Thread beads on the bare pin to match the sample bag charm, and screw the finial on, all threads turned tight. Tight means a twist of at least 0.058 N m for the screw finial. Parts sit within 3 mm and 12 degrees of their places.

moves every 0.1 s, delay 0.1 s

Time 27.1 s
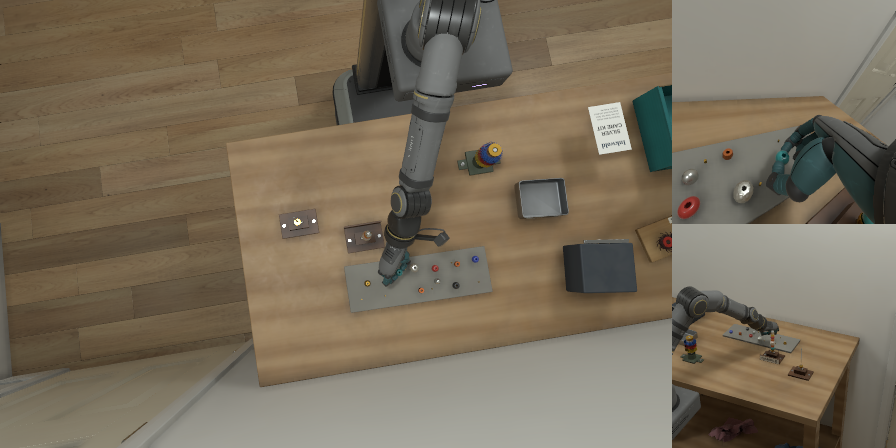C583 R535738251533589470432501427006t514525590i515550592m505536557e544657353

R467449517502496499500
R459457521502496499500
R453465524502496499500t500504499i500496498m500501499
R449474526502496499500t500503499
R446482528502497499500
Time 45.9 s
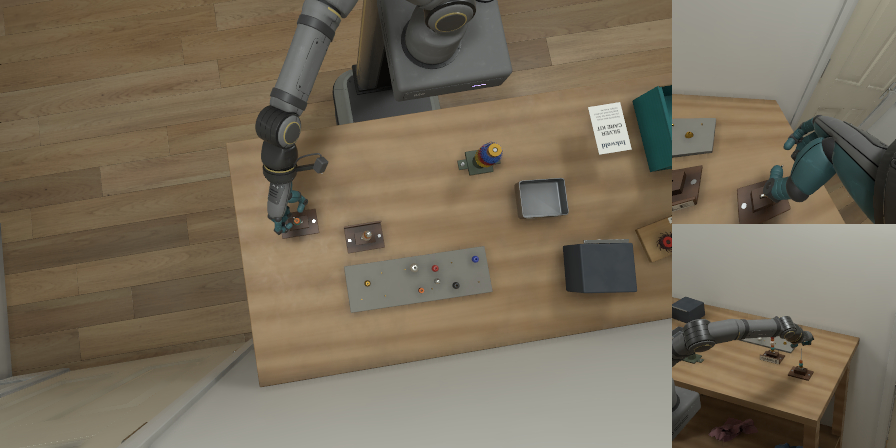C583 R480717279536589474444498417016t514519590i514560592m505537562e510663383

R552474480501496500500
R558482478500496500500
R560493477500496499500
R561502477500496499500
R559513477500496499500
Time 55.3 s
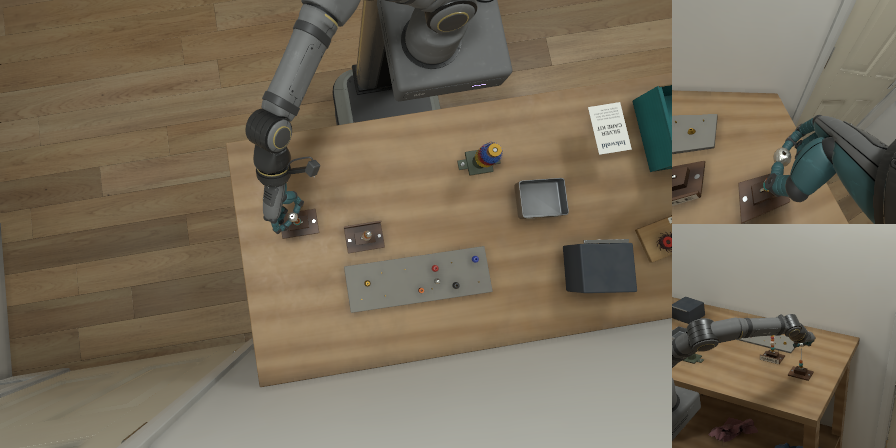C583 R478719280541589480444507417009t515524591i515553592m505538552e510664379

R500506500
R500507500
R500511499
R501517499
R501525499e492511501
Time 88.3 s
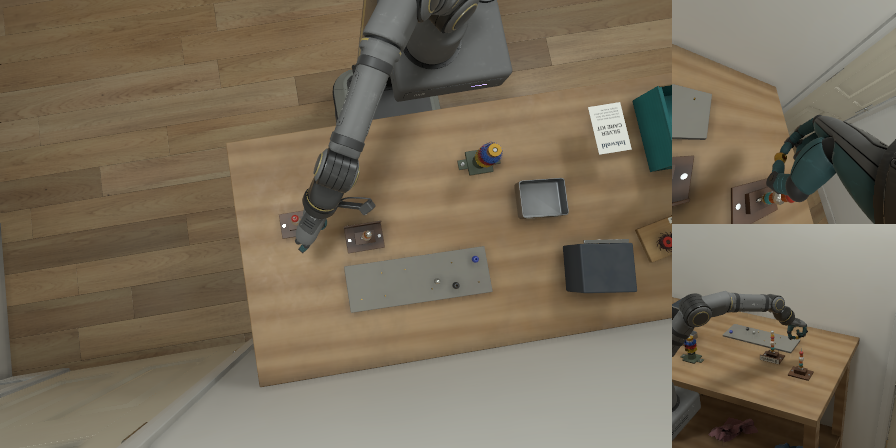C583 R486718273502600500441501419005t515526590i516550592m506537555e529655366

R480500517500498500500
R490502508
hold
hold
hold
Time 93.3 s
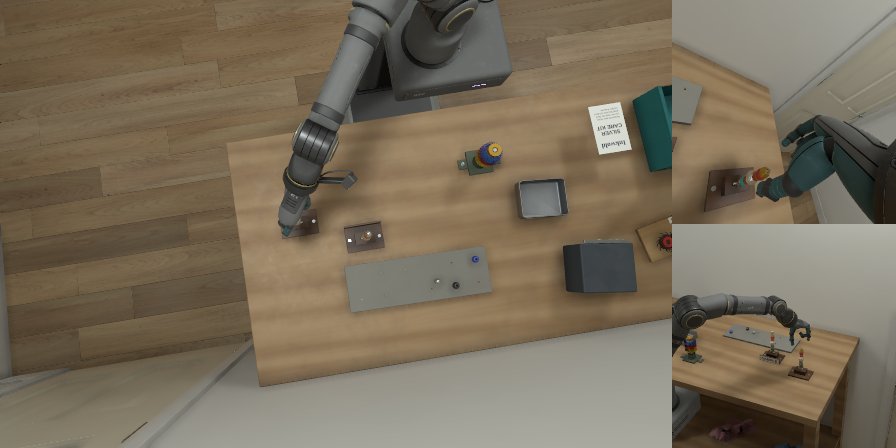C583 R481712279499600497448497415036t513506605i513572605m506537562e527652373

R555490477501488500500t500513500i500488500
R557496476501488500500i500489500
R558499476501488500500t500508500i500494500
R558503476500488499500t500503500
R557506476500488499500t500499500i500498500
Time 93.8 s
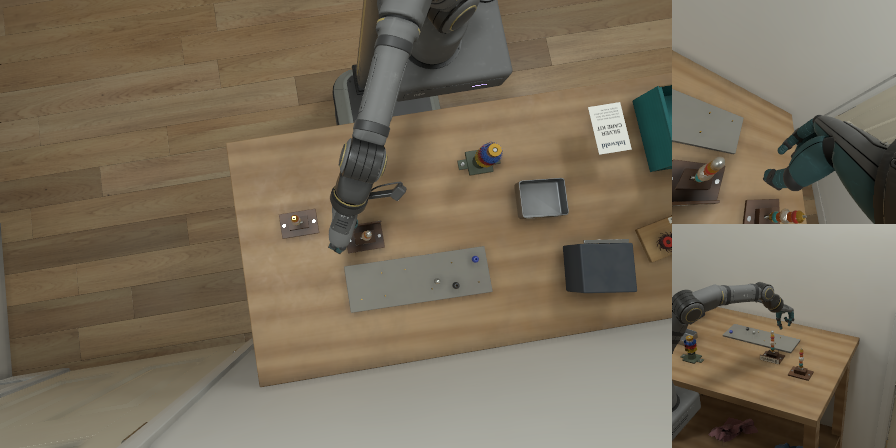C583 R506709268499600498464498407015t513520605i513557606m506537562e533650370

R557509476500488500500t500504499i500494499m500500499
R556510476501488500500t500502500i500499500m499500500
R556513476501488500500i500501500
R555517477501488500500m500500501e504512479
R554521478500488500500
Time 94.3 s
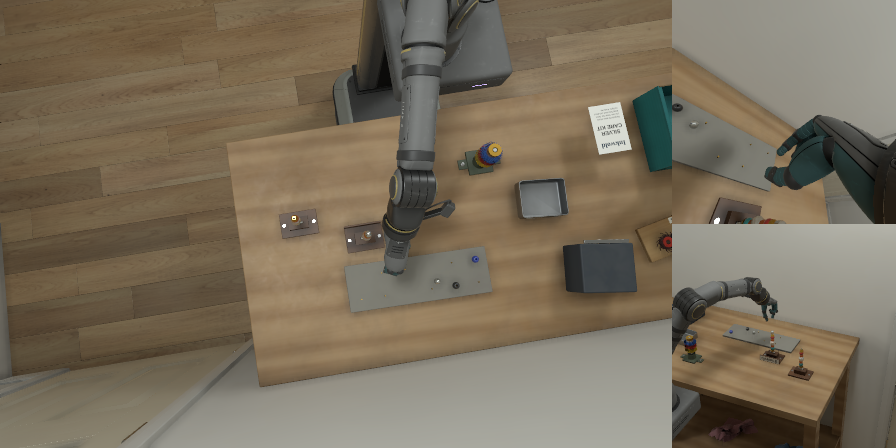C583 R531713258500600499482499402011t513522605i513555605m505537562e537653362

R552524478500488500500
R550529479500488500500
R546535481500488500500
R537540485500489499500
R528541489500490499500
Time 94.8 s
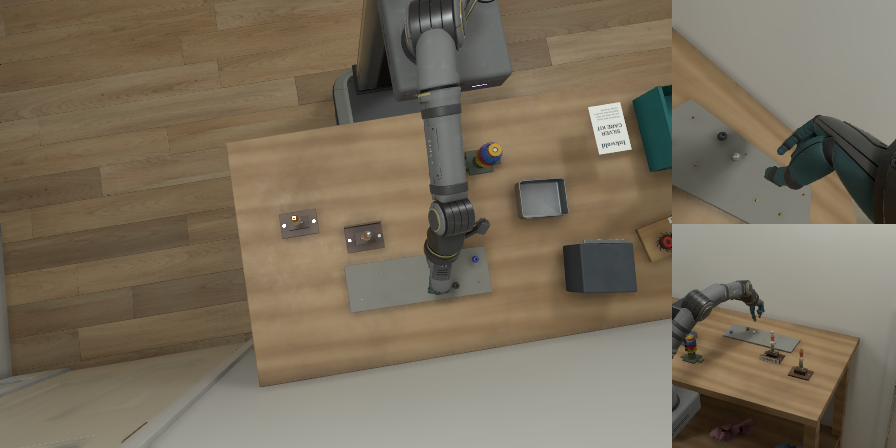C583 R554726248499600500501500400012t513522605i513556606m506537563e540660351

R516535493500492500500
R507525496500495500500
R502514499
R500505500500499500500
hold
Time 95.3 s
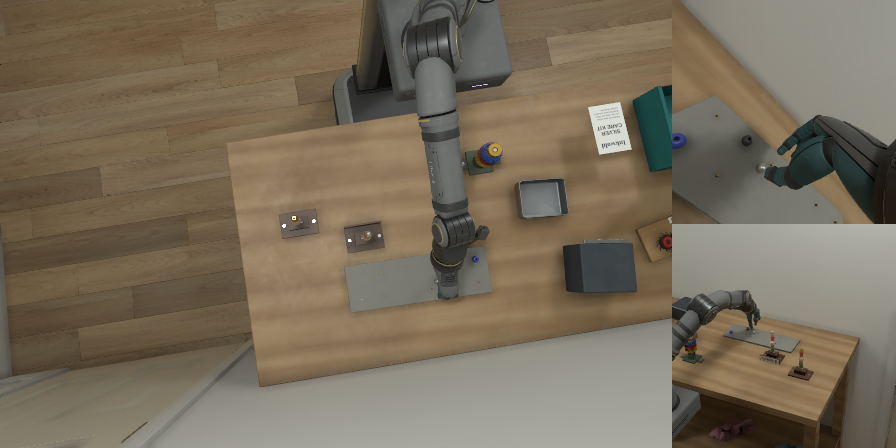C583 R560739246500600500510500400012t513522605i513556606m506537563e541667345

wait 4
R500500500
hold
hold
R500505500
R500511500
R500515500
R499516500
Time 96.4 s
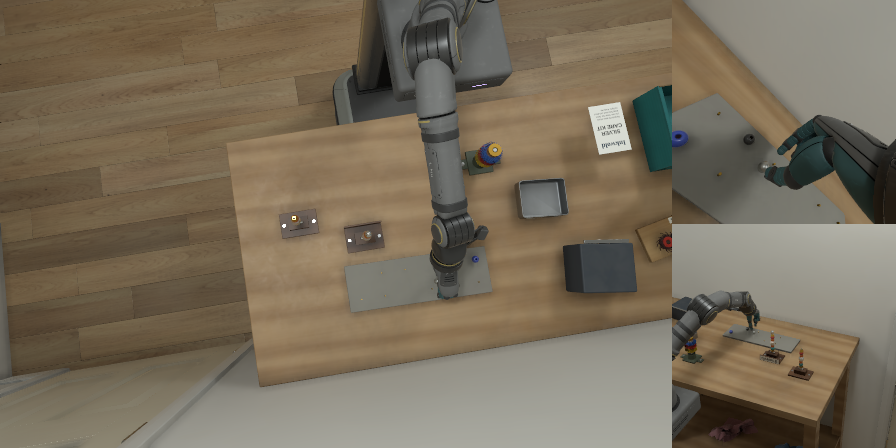C583 R560740246500600500510500401012t513522605i513556606m506537563e541667344

R499515500
R500512500
R500507500
hold
hold
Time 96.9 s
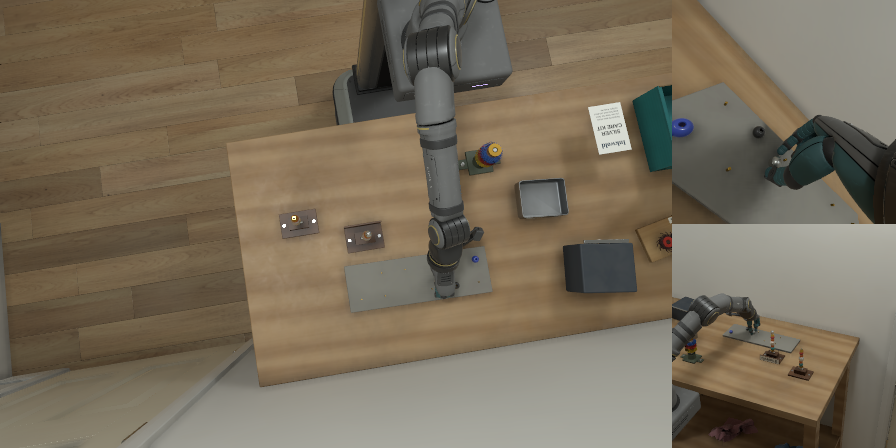C583 R560746246500600500510500401012t513522605i513556606m506537563e541669343

Rt500504500i500497500
Rt500506500i500494500
Rt500506500
R500500500t499506500i500494500
Rt500506500i501494500
Rt500504499i501496499m500500499
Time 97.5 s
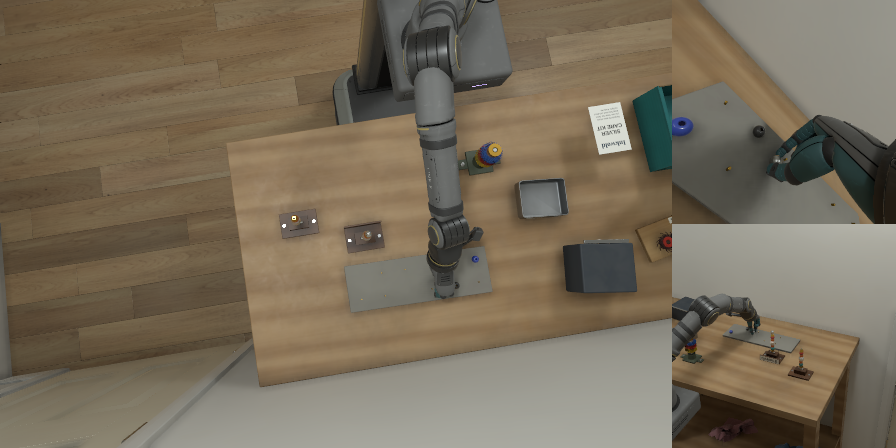C583 R560746246500600500510500401004t513527605i513552606m506537563e541669343

Rt501507497i501492497m500500498
Rt501508496i501491496m500500497
Rt501511497i501489497
Rm500500497
hold
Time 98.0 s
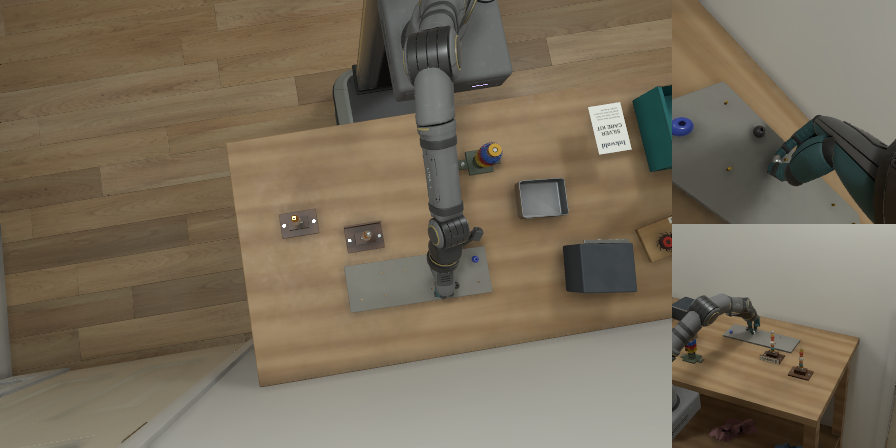C583 R560747246500600500510500401003t513528604i513550605m506537560e541669343

Rm500500497
hold
hold
R500494500m500500497
R499486500
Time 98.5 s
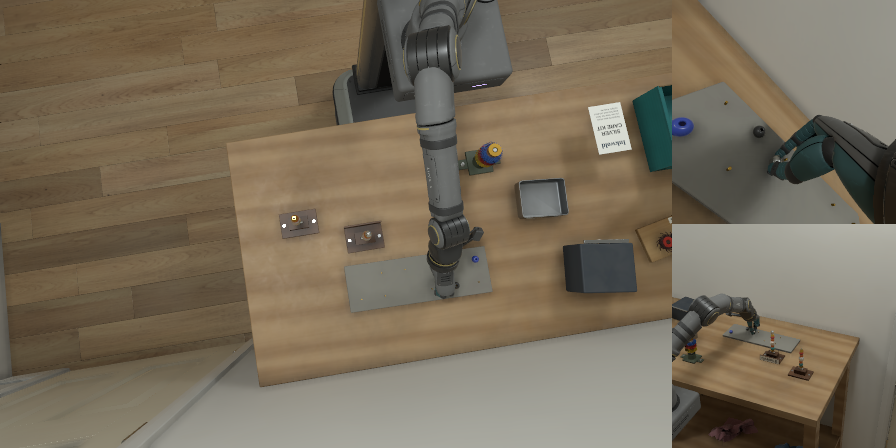C583 R560746246500600500510500401002t513528605i513550606m506537557e541669343

R497475501500499500500
R493467503t502510497m500501498
R485458506500498500500e486488516
R476454510500497500500
R466454514500497500500
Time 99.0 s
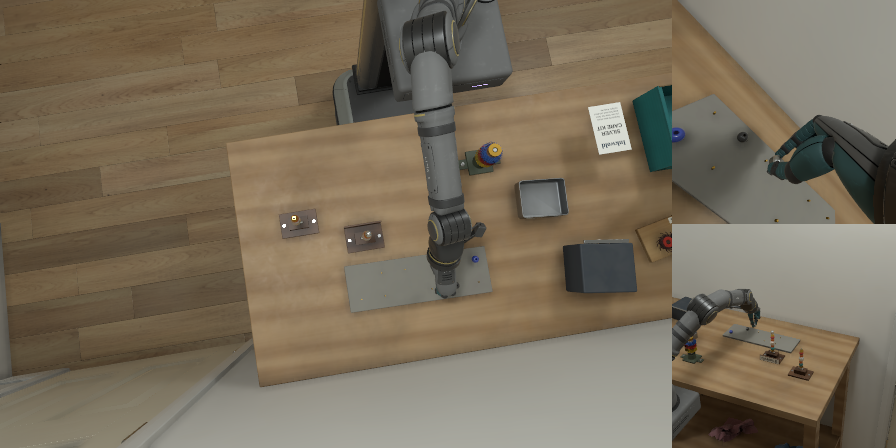C583 R556733247500600500512500401003t513528605i513550606m506538553e539666346

R459459517500497500500
R454464519500497500500
R452469520500497500500
R450473521501497500500
R448477522501497500500
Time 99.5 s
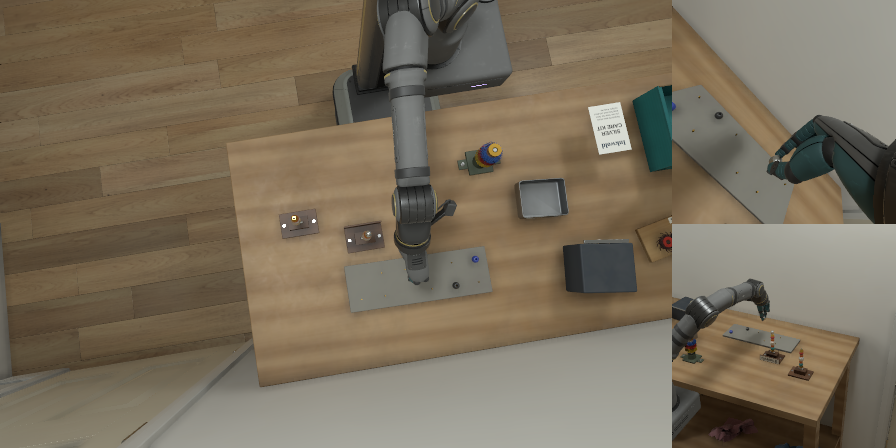C583 R537716255499600499517500401003t513528605i513550606m506538553e529660357

R446480522501497500500
R445483523500497500500
R445486523
R445488523500497500500e478509516
R445491523
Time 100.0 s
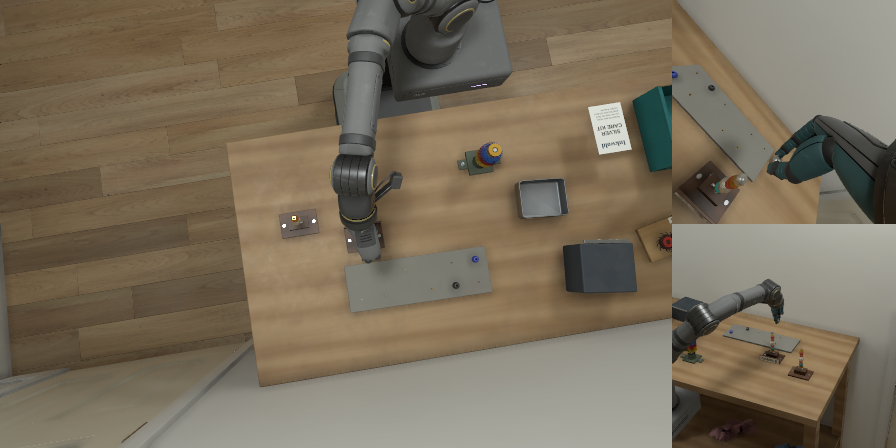C583 R513708266499600500521500402003t513528605i513550606m506538553e521660367

R444495523501497500500
R444499523500497500500
R445503523500497500500
R449510521500498500500
R457516518501498500500
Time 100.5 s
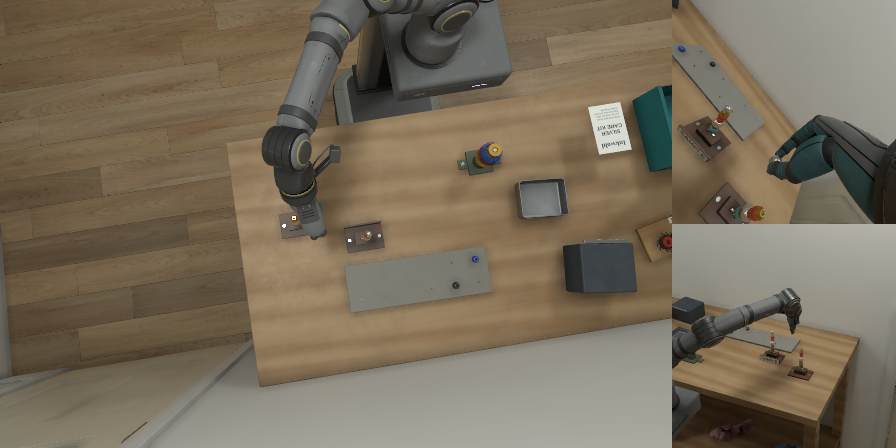C583 R488707276500600499525499403003t513528605i513550606m506538553e512666371

R471519512501498500500
R485517506
R494511502
hold
hold
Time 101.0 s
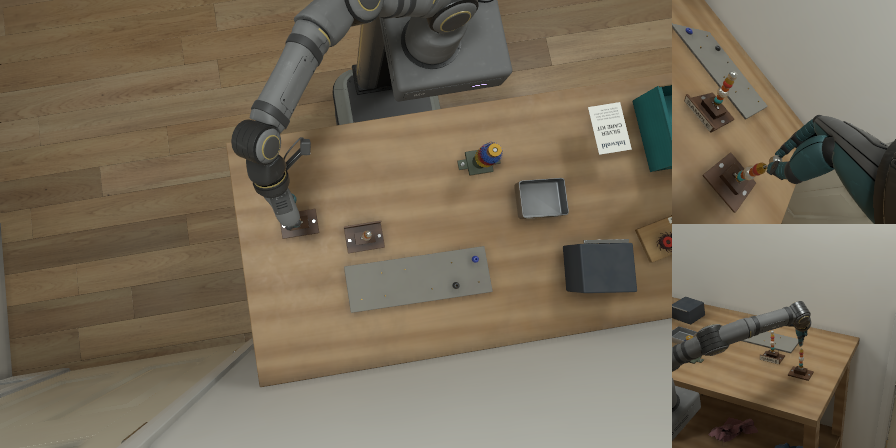C583 R478714280500600500527500404003t513528605i513550606m506538553e507672372

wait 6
R500502500
R500505500
R500507500t500510497
R500507500
R501506499
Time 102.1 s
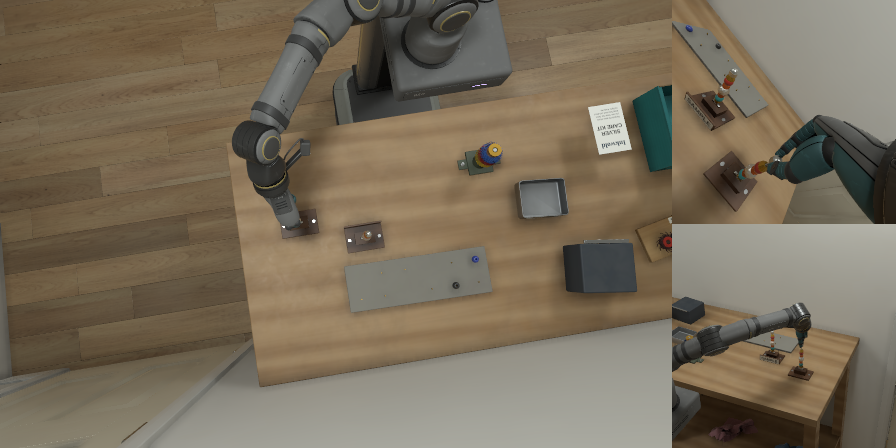C583 R477715281500600500527500404003t513528605i513550606m506538553e507672372

R501505499
R501505499
R500504500
R500503500
R500503500
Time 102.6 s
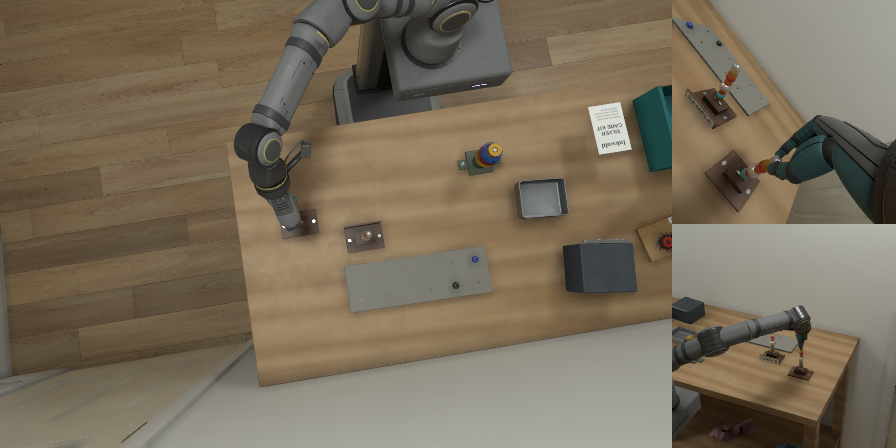C583 R477718280500600500527500404003t513529605i513550606m506538553e507673372

hold
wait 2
Rt501504499i501496499m500500501
Rt500496500i500504500m500500502
Rt499495500i501505500
Rt495497500i505503500m500500502
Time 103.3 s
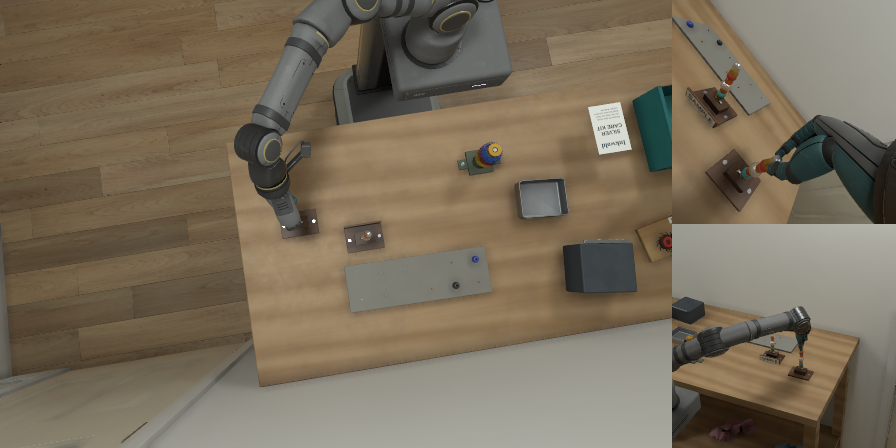C583 R477718281500600500527500404004t513527605i513551606m506538554e506673372

Rt491501500i508499500m500500502
Rt490504500i510496500
Rt493506500i506495500m500500502
Rt499507499i501493499
Rt505510499i496491498
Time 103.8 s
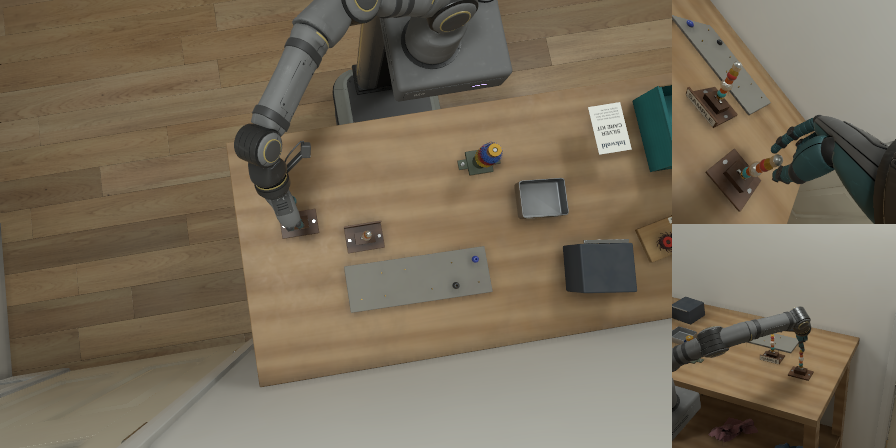C583 R477719281500600500527500404004t502527605i523551606m506538557e506673372

Rt508510499i495490498
Rt508506500i496493499m500500501
Rt508505499i497494498
Ri497493497
Rt508506498i497493497
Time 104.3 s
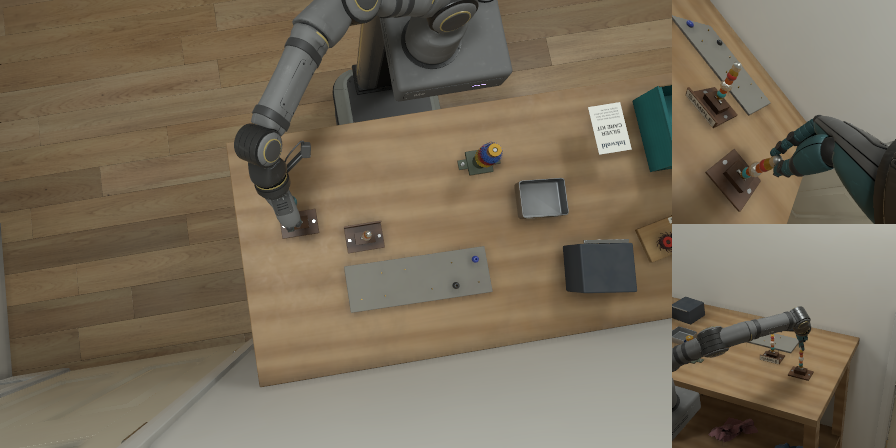C583 R477719280500600500527500404000t505531605i520547607m506538558e506673372

Rt508507498i496493497
Rt508508497
Rt508509497i497492497
Rt507510497
hold
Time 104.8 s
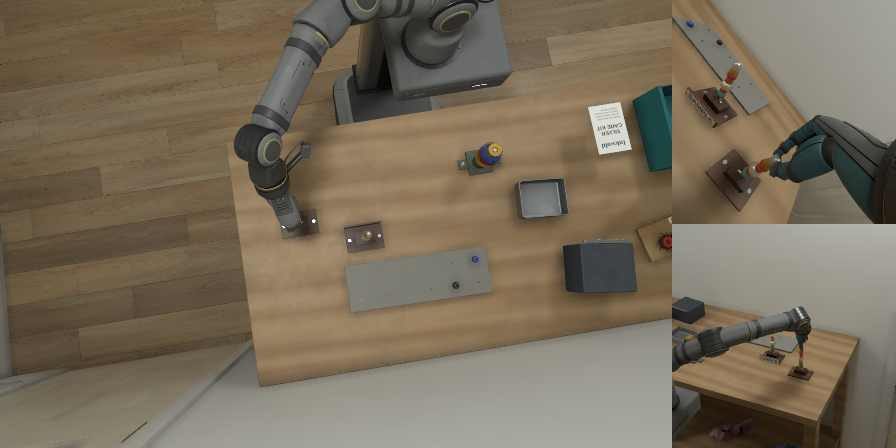C583 R477719280500600500527500404002t510528605i515549607m506538558e506673372

Rt503500500i499502500
Rt502497500i499505500
Rt501496500
Rt497497500i502503500
Rt492499500i507500500
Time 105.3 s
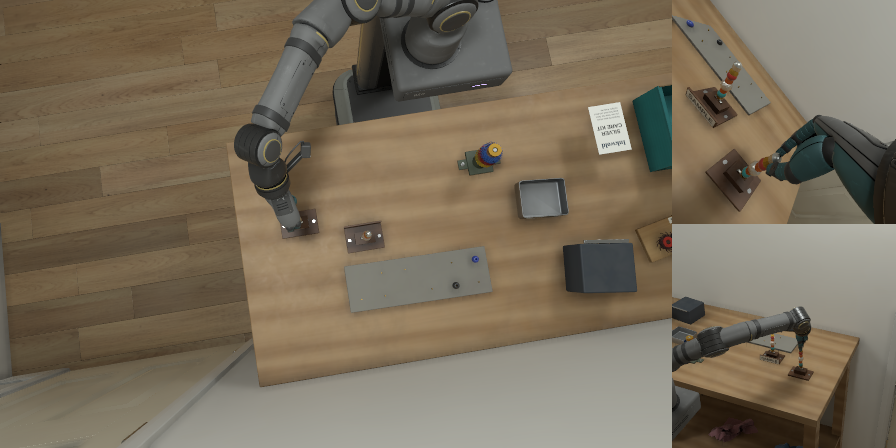C583 R477719280500600500527500404007t514526605i513553606m506538558e506673372

Rt489503500i510497500
Rt490505500i509495500
Rt496507499i504494499
Rt503509499i498492498
Rt508511498i495490497
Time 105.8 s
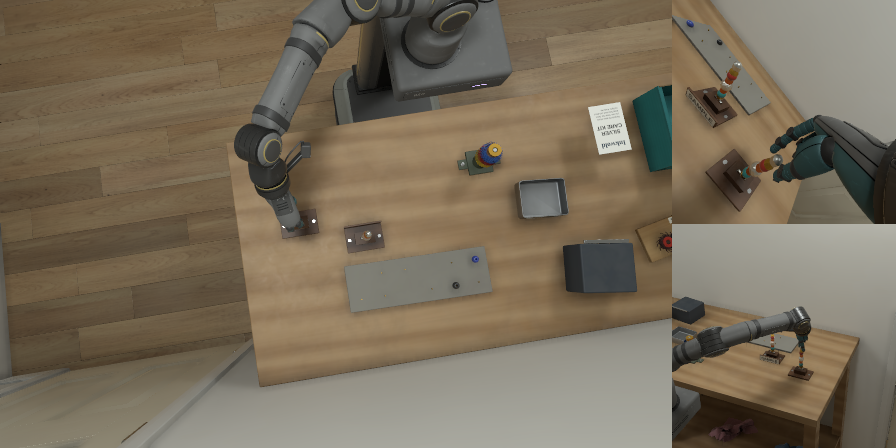C583 R477719280500600500527500404003t502528605i524550606m506538558e506673372

Rt509506499i495492498
Ri497494498
Ri497494498
Rt507506499i497493498
Rt507507498i496493497
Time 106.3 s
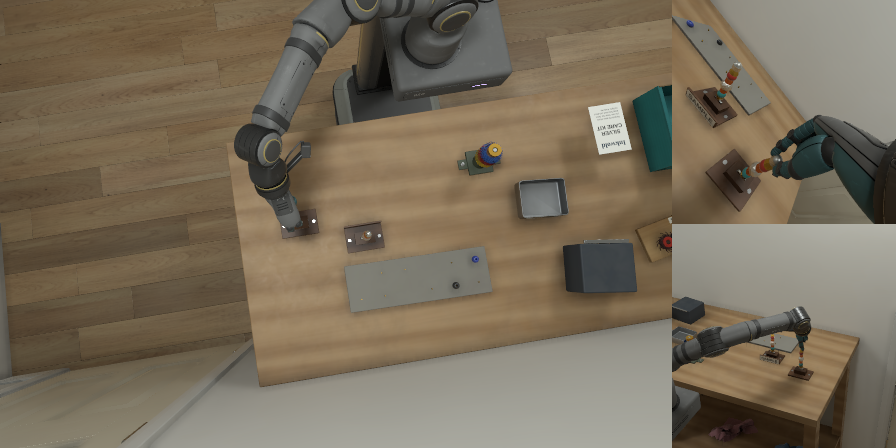C583 R477719280500600500527500404000t506531605i520547606m506538558e506673372

Rt508508498
Rt508509497i497492497
Ri498492497
hold
Rt503500500i498500500
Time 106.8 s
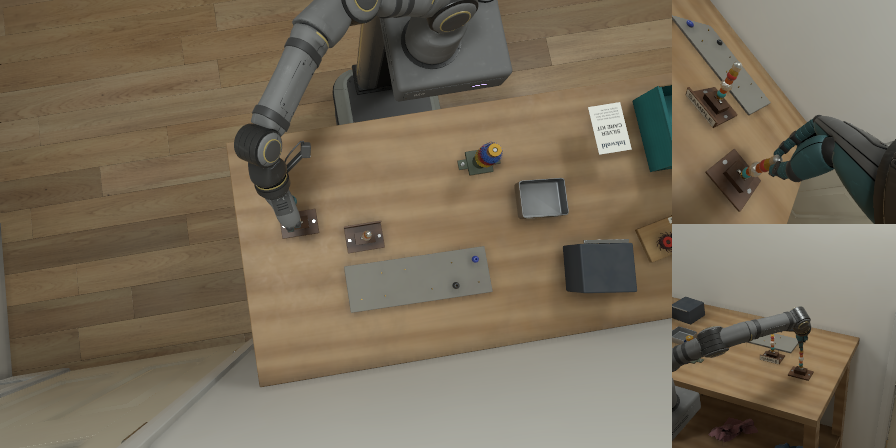C583 R477719280500600500527500404003t511529606i515549606m506538558e506673372

Rt502497500i499503500
Rt502496500i499505500
Rt500497499i501503499
Rt494499500i505502500
Rt490502500i509498500
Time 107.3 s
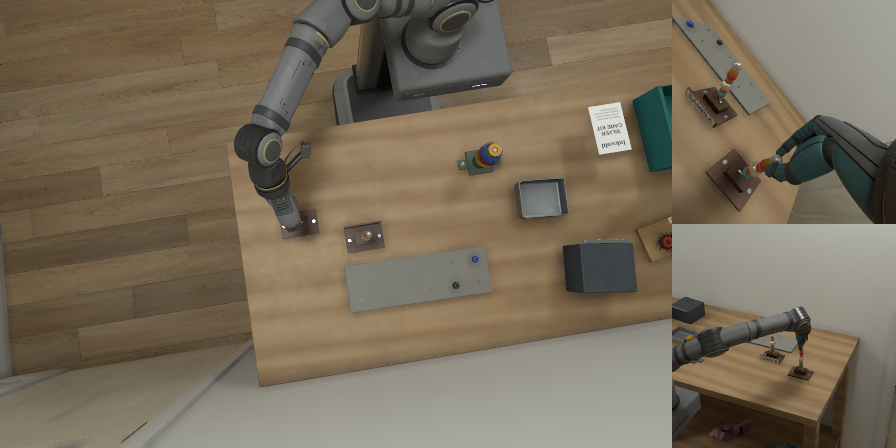C583 R477719280500600500527500404008t514525605i513554606m506538558e506673372

Rt489505500i510496500
Rt493506500i506494500
Rt500508499i500493499
Rt506510499i496490498
Rt508510498i495490497
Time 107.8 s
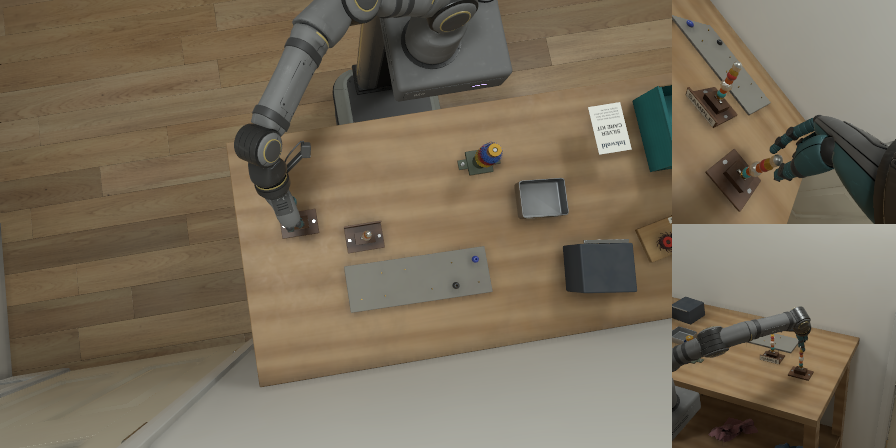C583 R477719280500600500527500404001t502530605i523549606m506538558e506673372

Rt508505499i496493498
Rt508505499
Ri497494498
Rt508507498i497493497
Rt508507498i496493497
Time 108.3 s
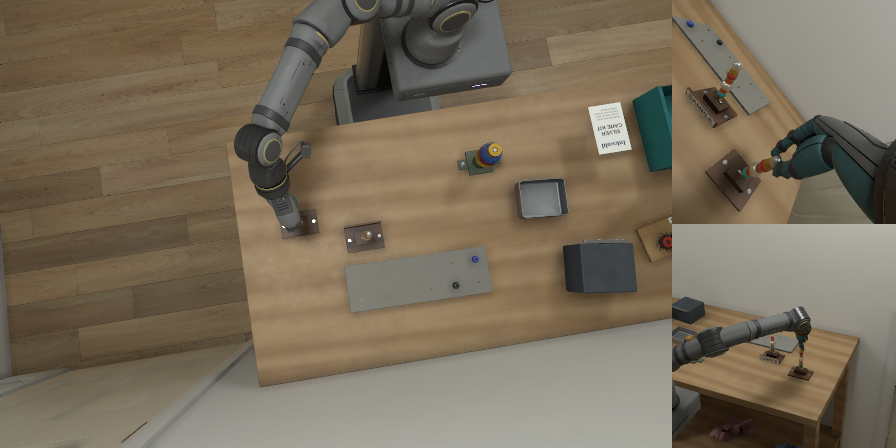C583 R477719280500600500527500404000t506531605i519547606m506538558e506673372

Rt509508497
Ri497492497
Rt507510497
hold
Rt502499500i499502500
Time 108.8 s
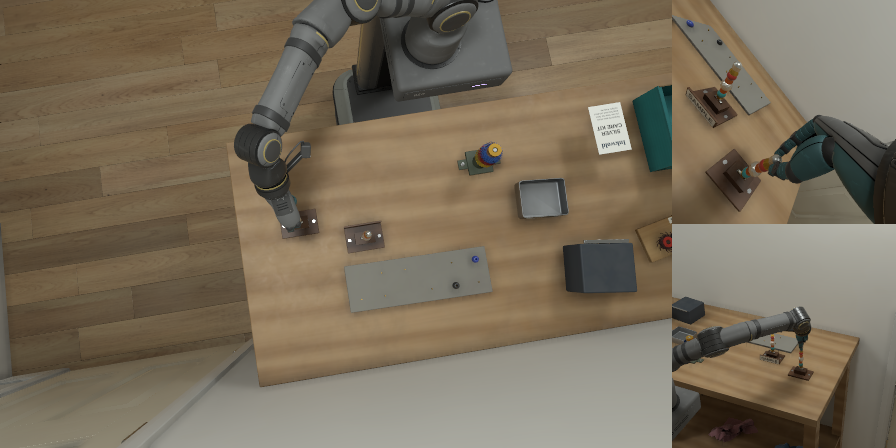C583 R477719280500600500527500404003t512528605i514549606m506538558e506673372

Rt501496499i499505500
hold
Rt496497500i503503500
Rt492500500i508500500
Rt489504500i511497500
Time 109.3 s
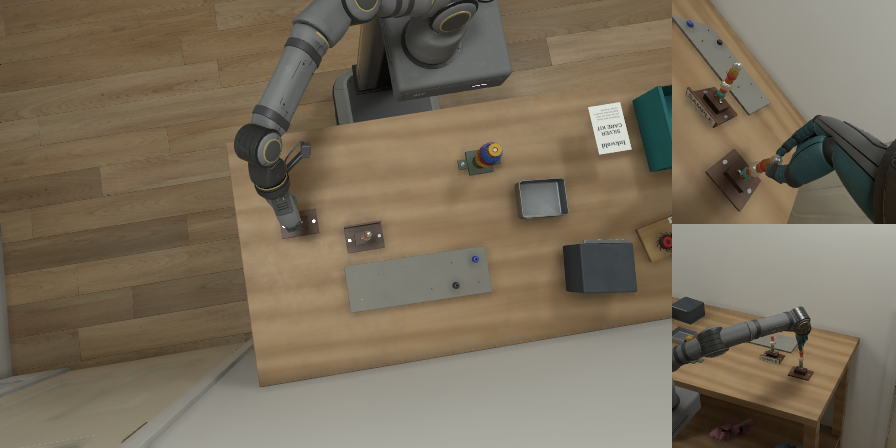C583 R477719280500600500527500404009t513525605i513554606m506538558e506673372

Rt491506500i508495500
Rt497507500i503493499
Rt504509499i497491498
Rt508511499i495489498
Rt509506500i496493499
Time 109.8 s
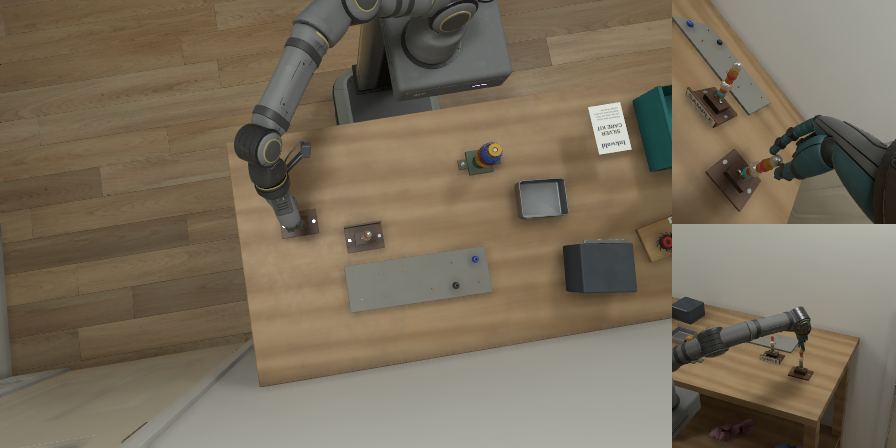C583 R477719280500600500527500404000t503531605i523547606m506538558e506673372

hold
Rt508505499i497494497
Rt507507498i496493497
Rt508507498
Rt508508497i496493497
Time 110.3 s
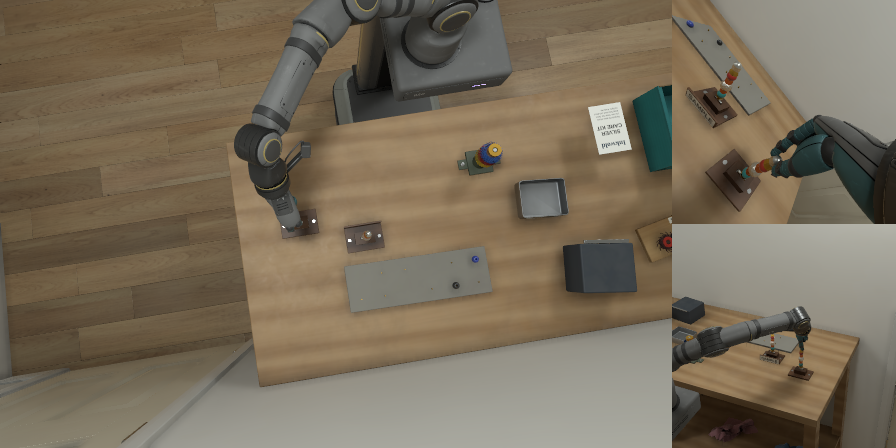C583 R477719280500600500527500404000t507530606i519548606m506538558e506673372

Rt508509497i497492497
hold
Ri499491497
Rt502500499i499501500
Rt502497499i499504500
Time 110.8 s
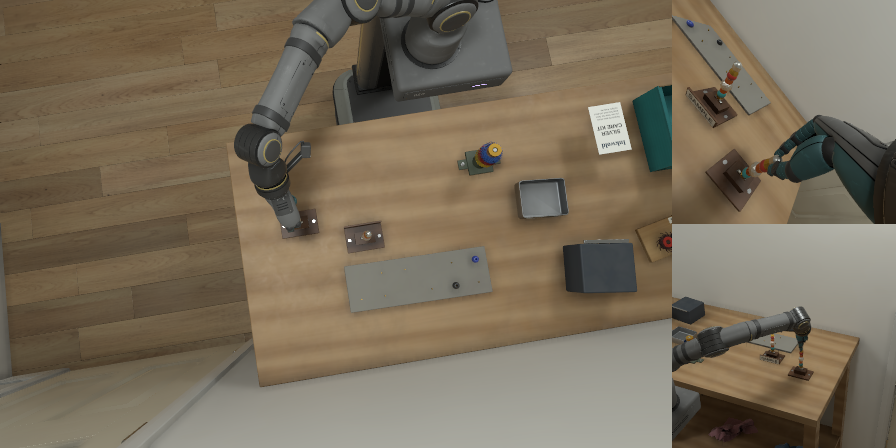C583 R477719280500600500527500404003t512528606i514549606m506538558e506673372

Rt501496500i499505500
Rt498497500i501504500
Rt493500500i506501500
Rt489503500i509497500
Rt490505500i510495500
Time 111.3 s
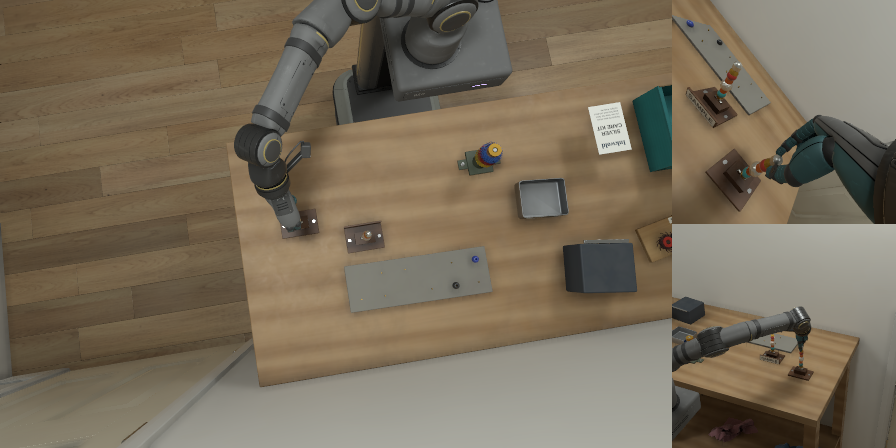C583 R477719280500600500527500404009t511524605i515554606m506538558e506673372

Rt494506500i505494500
Rt502509499i500492498
Rt507511499i495490498
Rt508510498i495490497
Rt508505499i496494498
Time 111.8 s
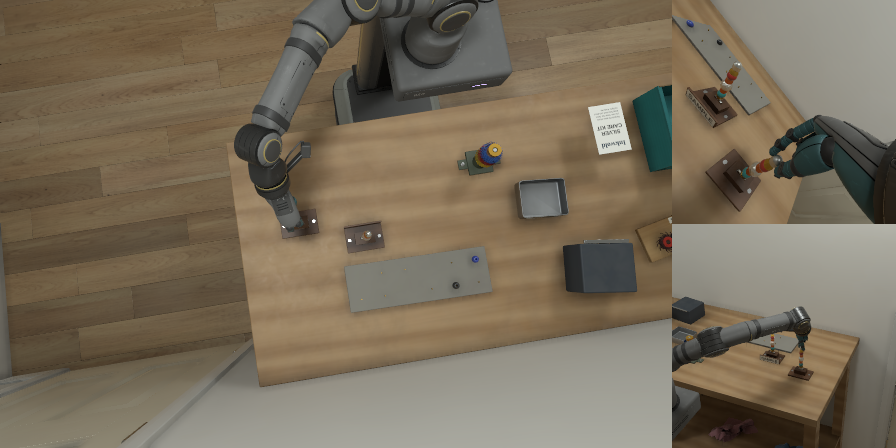C583 R477719280500600500527500404000t504532605i522546606m506538558e506673372

Rt508505499
Rt509505499i497494498
Ri497493497
Rt508507498i496493497
Rt508508497
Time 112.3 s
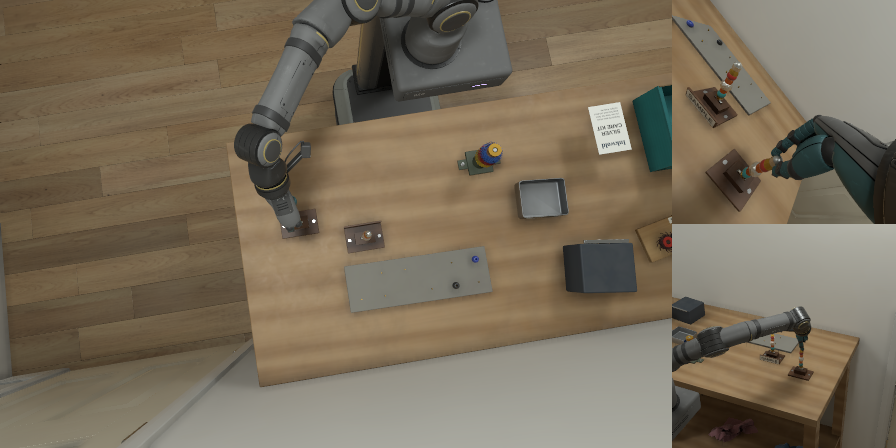C583 R477719280500600500527500404000t507530605i519548607m506538558e506673372

Rt508510497i497492497
Rt507510497
hold
Rt502498500i499503500
Rt501496499i499505500
